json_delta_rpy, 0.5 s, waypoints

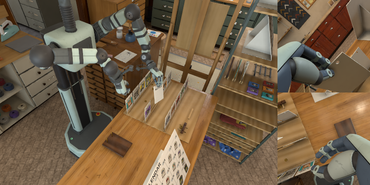R 488 -36 369, -14 79 -60, 42 -50 -75, 14, tips 13 26 104, 20 53 106, 5 53 105, -9 34 56. L 572 189 263, 35 -17 -92, -90 21 -38, 0, tips 12 -33 104, 19 -43 106, 6 -43 105, -9 -36 47. Base. Camera 915 -620 1048, -37 61 -71, 83 55 4

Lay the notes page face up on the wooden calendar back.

{"right": {"position": {"x": -7.0, "y": 8.2, "z": -24.3}, "rotation": {"roll": 10.4, "pitch": 11.2, "yaw": -14.6}, "thumb": {"thumb_x": 0.2, "thumb_y": -0.8, "thumb_z": 0.4}, "index": {"index_x": 0.1, "index_y": -0.3, "index_z": -0.1}, "middle": {"middle_x": 0.0, "middle_y": 0.2, "middle_z": 0.1}, "ring": {"ring_x": 0.0, "ring_y": -0.3, "ring_z": 0.3}}, "left": {"position": {"x": 0.1, "y": -15.6, "z": 1.5}, "rotation": {"roll": -1.8, "pitch": -5.9, "yaw": -7.2}, "grip": 0.01, "thumb": {"thumb_x": 1.1, "thumb_y": -13.2, "thumb_z": -5.1}, "index": {"index_x": -1.6, "index_y": 7.8, "index_z": -3.1}, "middle": {"middle_x": -1.1, "middle_y": 7.8, "middle_z": -4.3}, "ring": {"ring_x": 0.0, "ring_y": 0.9, "ring_z": 0.8}}, "base": {"forward": -0.1, "left": -0.1, "turn_left": 0.0}}
